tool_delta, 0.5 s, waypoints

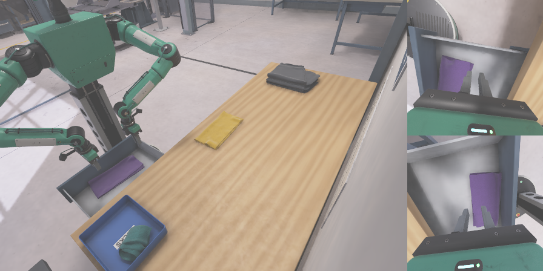R -620 795 723, -2 100 5, -77 -4 63, 30. L -449 807 895, 8 100 -4, 77 -9 -63, 17. Base. Camera 1646, -7 67 74, 99 10 0

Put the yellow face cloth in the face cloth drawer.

R353418461517495499500 L644579462494496500508 B500500500
